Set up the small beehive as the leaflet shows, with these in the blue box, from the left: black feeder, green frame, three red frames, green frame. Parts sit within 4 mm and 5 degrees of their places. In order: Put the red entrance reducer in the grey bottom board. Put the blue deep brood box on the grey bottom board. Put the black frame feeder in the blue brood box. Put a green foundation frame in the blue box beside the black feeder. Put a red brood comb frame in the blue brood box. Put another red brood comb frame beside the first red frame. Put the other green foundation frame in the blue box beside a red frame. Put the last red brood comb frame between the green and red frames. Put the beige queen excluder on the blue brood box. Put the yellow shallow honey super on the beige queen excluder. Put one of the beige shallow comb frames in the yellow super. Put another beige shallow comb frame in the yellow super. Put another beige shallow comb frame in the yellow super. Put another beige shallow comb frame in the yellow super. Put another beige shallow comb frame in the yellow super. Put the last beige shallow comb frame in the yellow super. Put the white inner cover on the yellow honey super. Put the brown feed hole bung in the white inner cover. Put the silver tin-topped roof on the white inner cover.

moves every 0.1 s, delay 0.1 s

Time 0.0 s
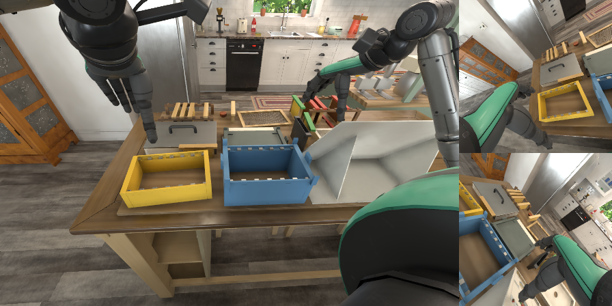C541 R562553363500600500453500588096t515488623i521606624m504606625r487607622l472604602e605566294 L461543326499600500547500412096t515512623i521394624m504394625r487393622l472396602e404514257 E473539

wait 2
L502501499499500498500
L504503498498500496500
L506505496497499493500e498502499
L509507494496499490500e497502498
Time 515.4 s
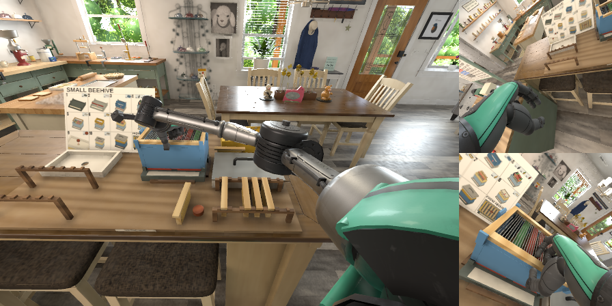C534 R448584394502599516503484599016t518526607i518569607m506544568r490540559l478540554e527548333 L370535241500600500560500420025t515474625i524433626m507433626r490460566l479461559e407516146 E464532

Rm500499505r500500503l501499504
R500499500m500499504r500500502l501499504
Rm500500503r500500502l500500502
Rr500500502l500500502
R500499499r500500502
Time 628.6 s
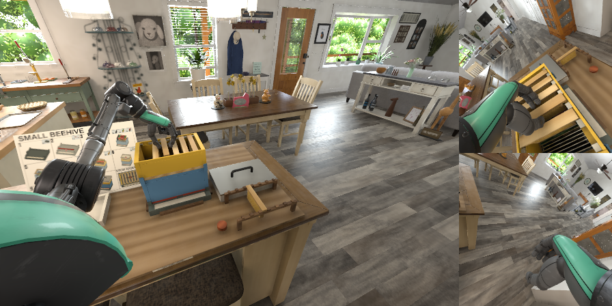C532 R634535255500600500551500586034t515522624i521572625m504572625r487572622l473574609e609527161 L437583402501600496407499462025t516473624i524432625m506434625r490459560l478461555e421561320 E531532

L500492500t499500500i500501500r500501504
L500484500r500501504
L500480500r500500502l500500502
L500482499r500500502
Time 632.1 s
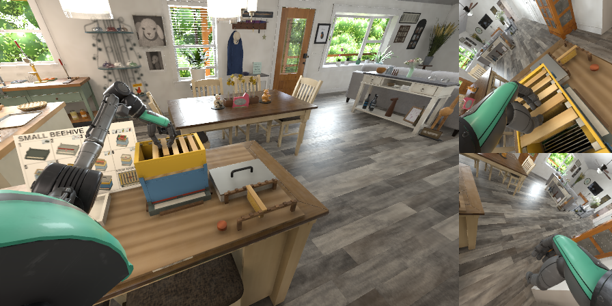C532 R634535255500600500551500586034t515522624i521572625m504572625r487572622l473574609e609527161 L437583402500600500406500465016t515469624i523437625m506437625r490459561l478460556e420562320 E531532

L502504501500507500500
hold
Ll501500499
hold
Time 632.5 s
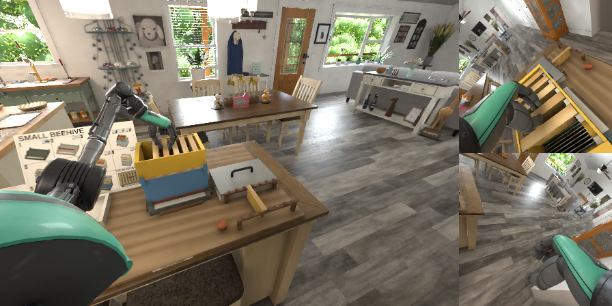C532 R634535255500600500551500586034t515522624i521572625m504572625r487572622l473574609e609527161 L438584402500600500404500472013t515467624i523438625m506439625r490459561l479460555e421561321 E531532

L499501500
L498501500
L498501499
L497501499
hold
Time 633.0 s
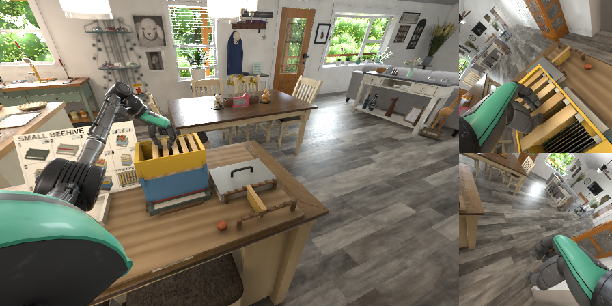C532 R634535255500600500551500586034t515522624i521572625m504572625r487572622l473574609e608527161 L437584402500600500404500472013t515467624i523437625m506439625r490459561l479460555e421561320 E531532

L498501500500499500500i500502499
L500500500500495500500
L501500500500491500500
L501500500500493500500
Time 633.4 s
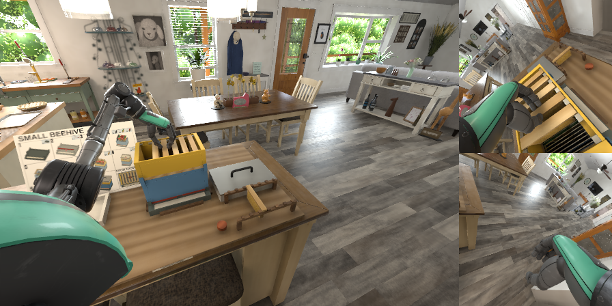C532 R634535255500600500551500586034t515522624i521572625m504572625r487572622l473574609e609527161 L437584402500600500406500467013t515466624i523438625m506439625r490459561l479460555e420563319 E531532

hold
L500501501
hold
hold
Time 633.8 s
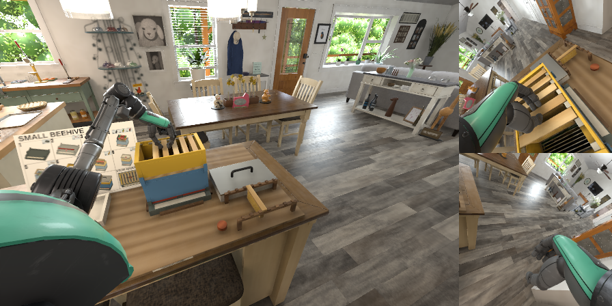C532 R634535255500600500551500586034t515522624i521572625m504572625r487572622l473574609e609527161 L437584402500600500407500463012t515466623i523439625m506439625r490459561l479460555e420563319 E531532

L500500500
L500499500t501500500i500499500m500499500r500500501l500500501
L500498500t500504501i500496501m500496501r500500502l501501502
L500497500t500507501i500494501m500494501r500501505l500502503
L500497500l500502503
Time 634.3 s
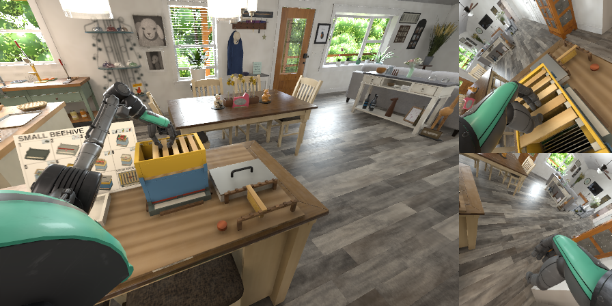C532 R634535255500600500551500586034t515522624i521572625m504572625r487572622l473574609e609527160 L437583402500600500407500463018t515469624i523436625m506436625r490460563l479461557e420563319 E531532

L500495500r500500502l500500502
L500490500r500500501
L499485500l500499501
L499485500l500500501
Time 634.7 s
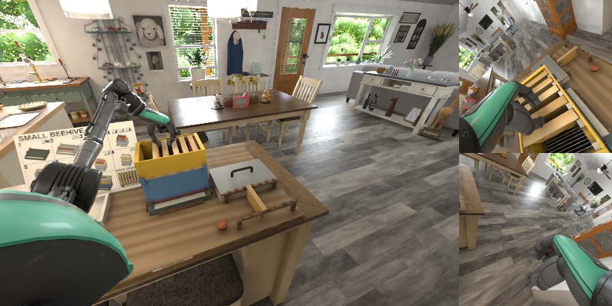C532 R634535255500600500551500586034t515522624i521572625m504572625r487572622l473574609e609527161 L437579402500600500407500463025t515473624i523433626m506433626r490460566l479461559e420561319 E531532

L500488500
hold
L500498500
hold
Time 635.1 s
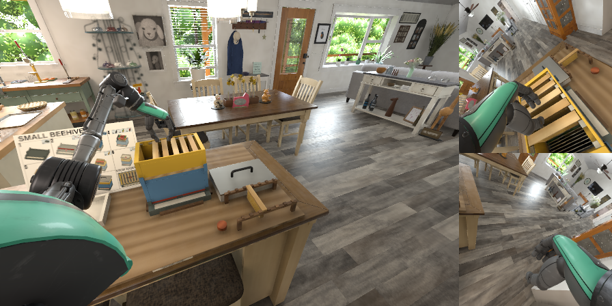C532 R634535255500600500551500586034t515522624i521572625m504572625r487572622l473574609e609527160 L437576402500600500407500463025t515473624i523433626m506433626r490460566l479461560e420560320 E531532

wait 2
L512498496t500504500i500497500m500497500
L525496493
L538495490
L546493487499500500500
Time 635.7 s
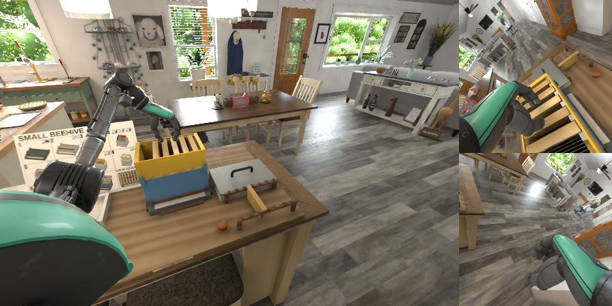C532 R634535255500600500551500586034t515522624i521572625m504572625r487572622l473574609e609527161 L447575399500600501407500463031t515476624i523430626m506430626r490460566l479461560e422563319 E531532

L550493486
L551492486
L551494486500500500500
L549497486
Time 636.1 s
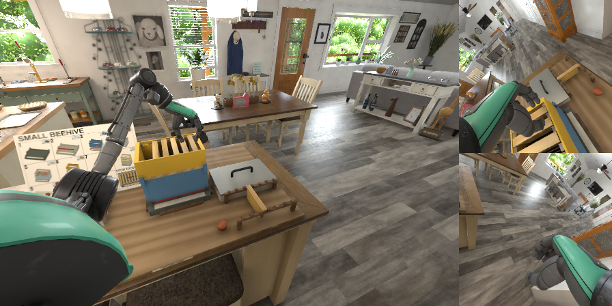C532 R634535255500600500551500586034t515522624i521572625m504572625r487572622l473574609e609527161 L469572393499600500407499463032t515477624i523430626m506430626r490460566l479461560e428568320 E531532

L548507486
L546517487
L541528489
L536535490
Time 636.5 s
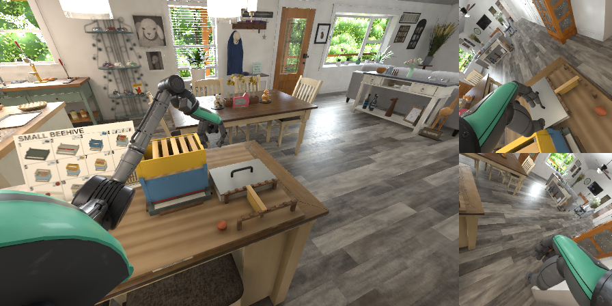C532 R634535255500600500551500586034t515522624i521572625m504572625r487572622l473574609e608527161 L489579388499600500407499463032t515477624i523430626m506430626r490460566l479461560e434575319 E531532

L534538490
L534539490
L534539490
L534538491
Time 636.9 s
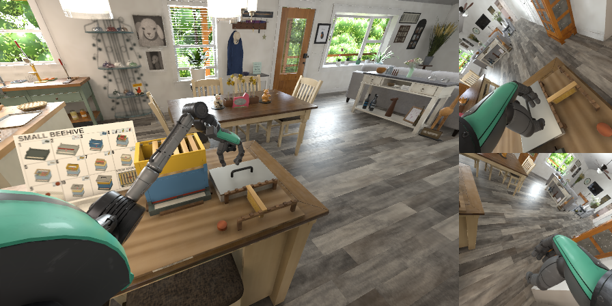C532 R634535255500600500551500586034t515522624i521572625m504572625r487572622l473574609e609527161 L504596384499600500407499463032t515477624i523430626m506430626r490460566l479461560e439583315 E531532

L534538491500500500500
L534538490
L532536491
L528532492
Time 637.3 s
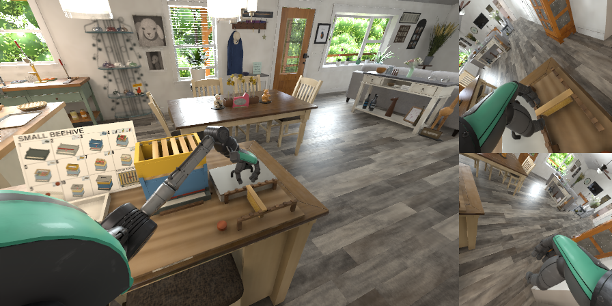C532 R634535255500600500551500586034t515522624i521572625m504572625r487572622l473574609e609527161 L519612380499600499407499464032t515477624i523430626m506430626r490460566l479461560e446588312 E531532

L521523494
L513514496
L506506498
L501502499
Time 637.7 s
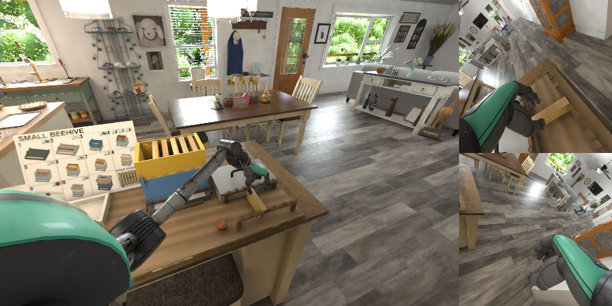C532 R634535255500600500551500586034t515522624i521572625m504572625r487572622l473574609e608527161 L525619378499600500407499464032t515477624i523430626m506430626r490460566l479461560e450590310 E531532

hold
hold
hold
L499508500
L498517499
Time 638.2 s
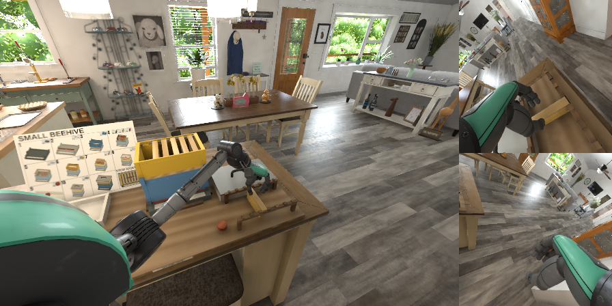C532 R634535255500600500551500586034t515522624i521572625m504572625r487572622l473574609e609527161 L525620378499600500407499464032t515477624i523430626m506430626r490460566l479461560e449591310 E531532

L498519499500501500500
L499515500
L500508500
hold
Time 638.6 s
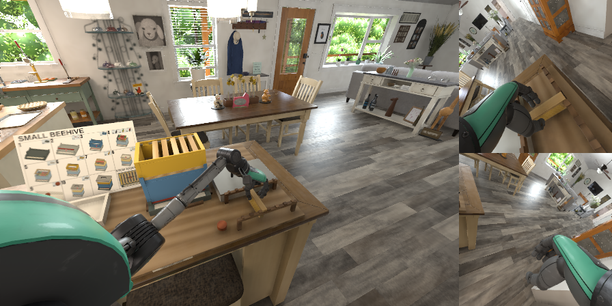C532 R634535255500600500551500586034t515522624i521572625m504572625r487572622l473574609e609527161 L525627378499600500407499464032t515477624i523430626m506430626r490460566l479461560e449592308 E531532

hold
hold
Lt500494500i500506500m500506500
hold
L500500500t500494500i500506500m500506500
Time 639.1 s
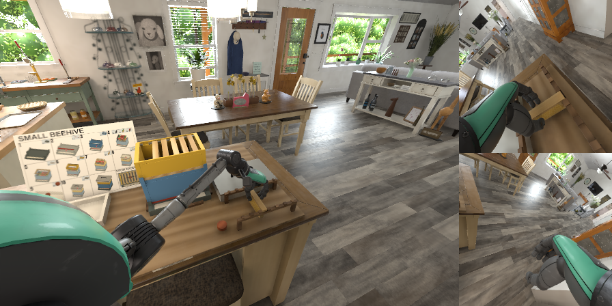C532 R634535255500600500551500586034t515522624i521572625m504572625r487572622l473574609e609527161 L525627378499600500407499464024t515473625i523434626m506434626r490460566l479461560e449592308 E531532

Lt500495500i500505500m500505500
Lt500496500i500504500
Lt500498499i500502499m500502499
Lt501494498i500503499m500504498r500499498l500500498
Lt501492497i499504498m500504497r500500497l501500497
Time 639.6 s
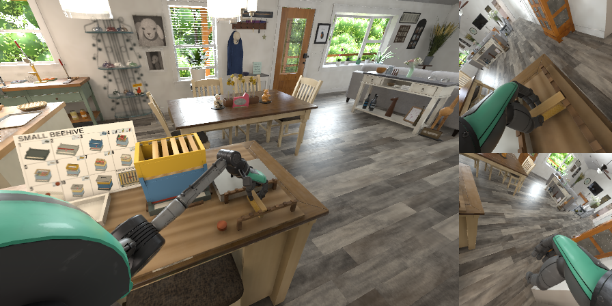C532 R634535255500600500551500586034t515522624i521572625m504572625r487572622l473574609e608527161 L525627378499600500407499464017t515470624i524437625m506437626r490460566l479461559e449592308 E531532

Lt501491498i499505499m500505498
Lt501492498r500500497l501499497
Lr500500497
Ll500500498
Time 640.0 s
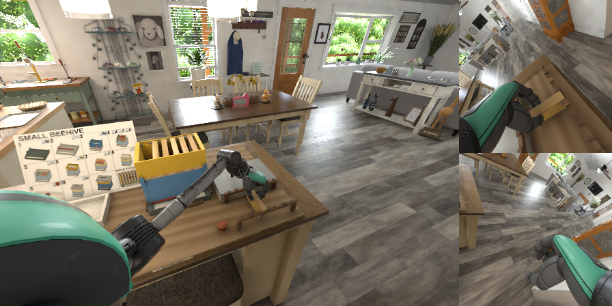C532 R634535255500600500551500586034t515522624i521572625m504572625r487572622l473574609e609527160 L525627378499600500407499464016t515469624i523438626m507438625r490460562l479460555e449592308 E531532

Lr500500497l500500498
L499495500
L499486500r500500497l500499498
L500477500
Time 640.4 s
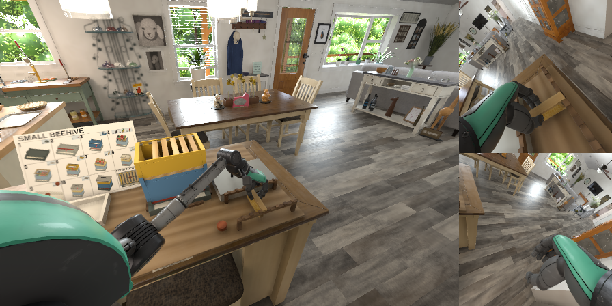C532 R634535255500600500551500586034t515522624i521572625m504572625r487572622l473574609e608527160 L524625378499600500407499464016t515469624i523438626m507438625r491460559l479460553e449592308 E531532

L500472499
L500471500r499499499l500499498
L500472500
L499471500
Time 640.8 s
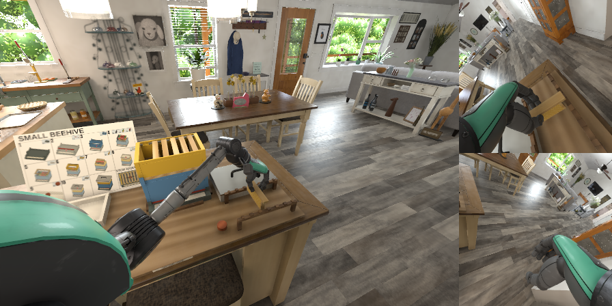C532 R634535255500600500551500586034t515522624i521572625m504572625r487572622l473574609e609527161 L525613378499600500407499464016t515469624i523438626m507438625r490459557l478459551e449589311 E531532

L497471500500500500500r500499499
L494472501
L491473502
L485472503t500493498r500498499
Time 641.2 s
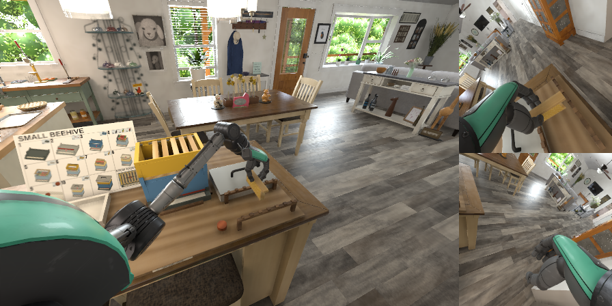C532 R634535255500600500551500586034t515522624i521572625m504572625r487572622l473574609e609527161 L522601378499600500407500464016t515469624i523438626m507438625r490459556l478459551e448585314 E531532

L477469504
L470466505
L466464506
L463465506
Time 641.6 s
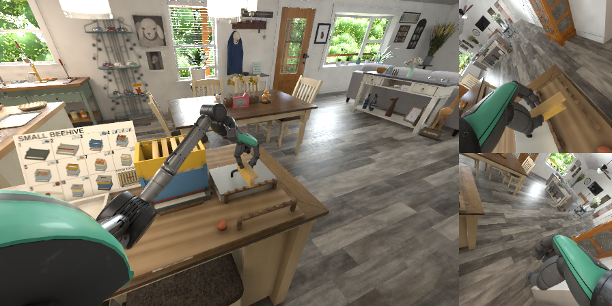C532 R634535255500600500551500586034t515522624i521572625m504572625r487572622l473574609e609527160 L510586380499600500407500464016t515469624i523438626m507438625r490457556l478459551e443581317 E531532

L463465506
L463464507
L463465507
L464465507
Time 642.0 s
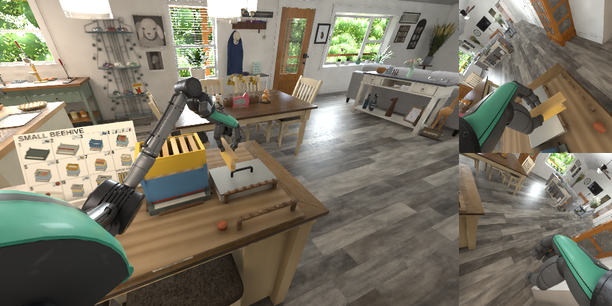C532 R634535255500600500551500586034t515522624i521572625m504572625r487572622l473574609e609527160 L494571383500600500407500464016t515469624i523438626m507438625r490457556l478459551e436574321 E531532

L464465506e479474507
L462466506e471469505
L460469507e471468502
L457477508e473474497
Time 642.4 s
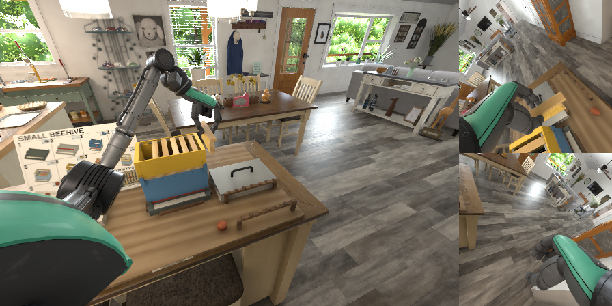C532 R634535255500600500551500586034t515522624i521572625m504572625r487572622l473574609e609527161 L477557386499600500407499464016t515469624i523438626m507438625r490457556l478459551e426561323 E531532

L453488508e475481494
L452499508e472485489
L451507509e474489487
L451511509
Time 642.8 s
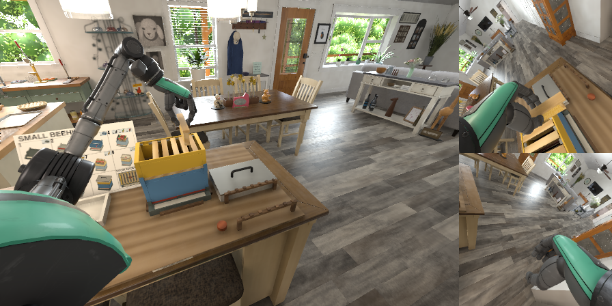C532 R634535255500600500551500586034t515522624i521572625m504572625r487572622l473574609e608527160 L456555389500600500407500464016t515469624i523438626m507438625r490457556l478459551e414554318 E531532

L452513509
L451513509
L451513508
L454512508
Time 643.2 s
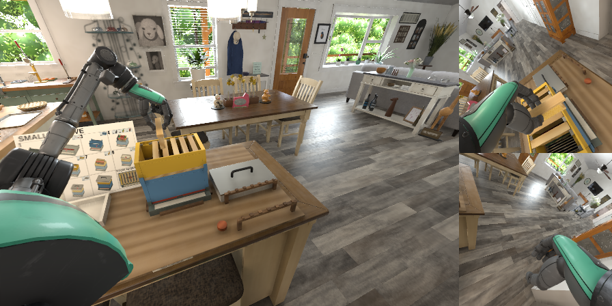C532 R634536255500600500551500586034t515522624i521572625m504572625r487572622l473574609e609527160 L435561393500600500407500464016t515469624i523438626m507438625r490457556l478459551e409552315 E531532

L457511507500499501500
L468511505
L483511503
L494508502
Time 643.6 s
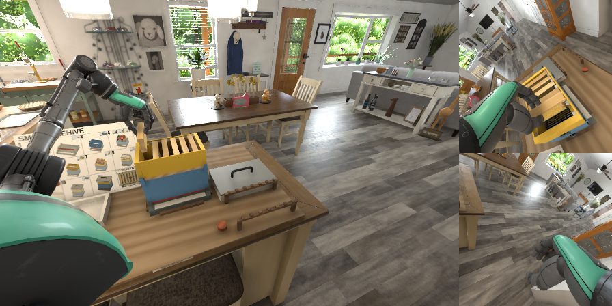C532 R634535255500600500551500586034t515522624i521572625m504572625r487572622l473574609e609527160 L421566395500600500407500463016t515469624i523438626m507438625r490457556l478459551e408550314 E531532

hold
L500500500
L500500499
hold
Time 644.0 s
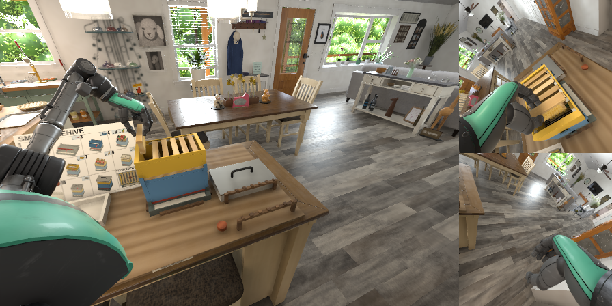C532 R634536255500600500551500586034t515522624i521572625m504572625r487572622l473574609e608527160 L421567395499600500407499463016t515469624i523438626m507438625r490457556l478459551e408550314 E531532

hold
hold
hold
L502508500
L503518500
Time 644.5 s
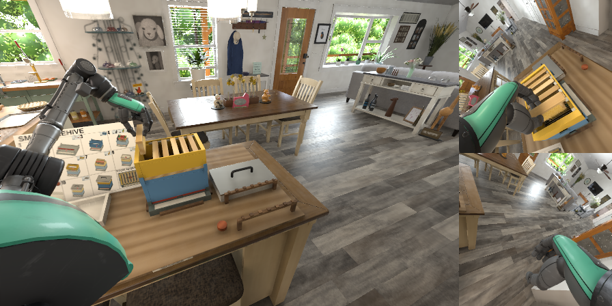C532 R634535255500600500551500586034t515522624i521572625m504572625r487572622l473574609e609527160 L421568395499600500407499463016t515469624i523438626m507438625r490457556l478459551e407551314 E531532

L502526500
L500529500
L500525500
L500517500
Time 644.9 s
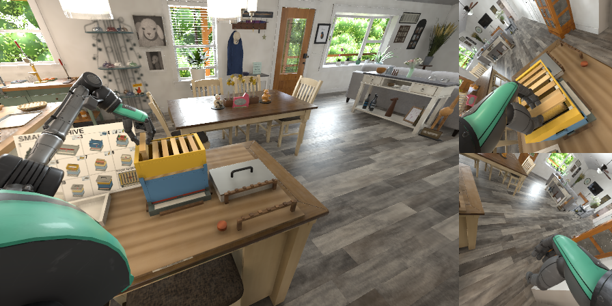C532 R634535255500600500551500586034t515522624i521572625m504572625r487572622l473574609e609527160 L421579395499600499407499463016t515469624i523438626m507438625r490457556l478459551e406556311 E531532

hold
L500501500
hold
hold
hold
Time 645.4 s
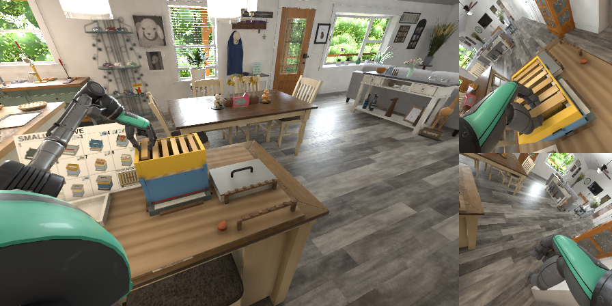C532 R634536255500600500551500586034t515522624i521572625m504572625r487572622l473574609e608527160 L421582395499600500407499463016t515469624i523438626m507438625r490457556l478459551e406557311 E531532

L500501500498500499500
L500501500497499499500
hold
L500500500499500500500
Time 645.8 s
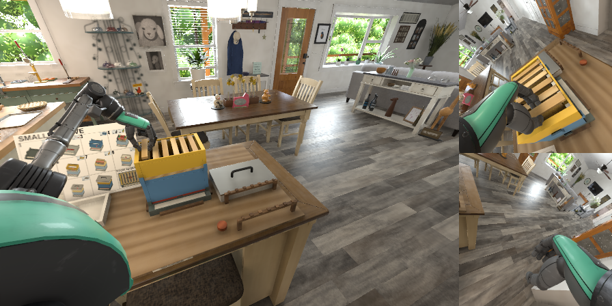C532 R634535255500600500551500586034t515522624i521572625m504572625r487572622l473574609e609527160 L421583395500600497407499462016t515469624i523438626m507438625r490457556l478459551e407557312 E531532

hold
hold
hold
Lt500496499i500502499m500502499
Lt499500500i500501500m500501500
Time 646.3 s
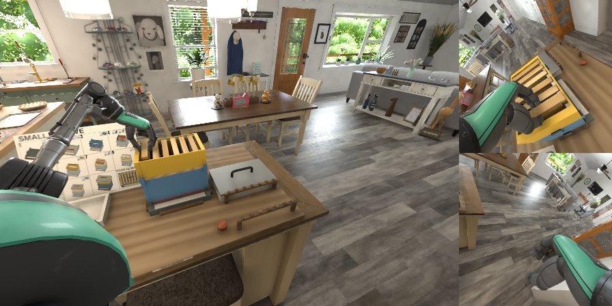C532 R634535255500600500551500586034t515522624i521572625m504572625r487572622l473574609e609527160 L421583395500600497407499463016t515470624i523438626m507438625r490457556l478459551e407556312 E531532

Lt500501500i500499500m500499500
Lt500502500i500498500m500498500
Lt500502500i500497500m500497500
Lt500503500i500497500m500497500
